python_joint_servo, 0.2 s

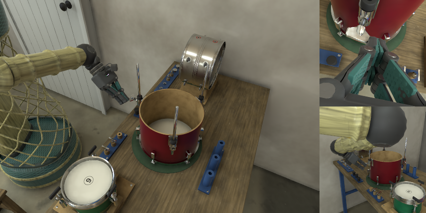R joints 75 53 76 113 25 79 -74, 761 -305 936, 61 -35 -71, -49 -87 1, 0. Torso joints 821. Base. Camera 904 -972 1556, 2 71 -70, 100 0 2
arm.servo_j([1.316, 0.923, 1.325, 1.976, 0.443, 1.381, -1.287])
arm.gripper.move(0.000)
torso.move(0.821)
base.move(0.000, 0.000, 0.000)

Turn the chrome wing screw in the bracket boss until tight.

arm.servo_j([1.296, 0.896, 1.309, 1.941, 0.423, 1.367, -1.264])
base.move(0.000, 0.000, -0.001)
